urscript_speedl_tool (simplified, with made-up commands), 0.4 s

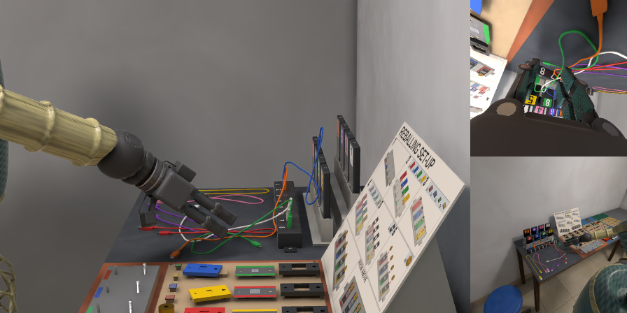R -46 456 1399, 71 63 31, -40 0 92, 42. Base. Camera 521, -1 23 97, 100 3 0

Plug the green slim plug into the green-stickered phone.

speedl(in_tool([-0.031, 0.000, 0.023, 0.53, 0.00, 0.41]), a=5)
rq_move(160)
set_base([0.000, 0.000, 0.000])
